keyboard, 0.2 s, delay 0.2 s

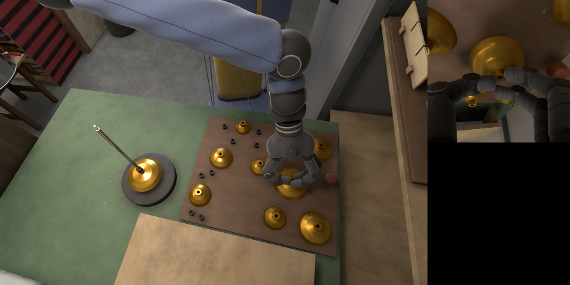R 152 643 204, 14 89 -44, 99 -16 0, 2, tips 0 -15 158, 15 17 160, -15 4 157. Base. Camera 1624, -9 88 47, 99 10 0

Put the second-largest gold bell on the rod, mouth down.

> r42 w1 x2 thumb 0 2 -1 index 0 -3 -2 middle 0 -1 -1
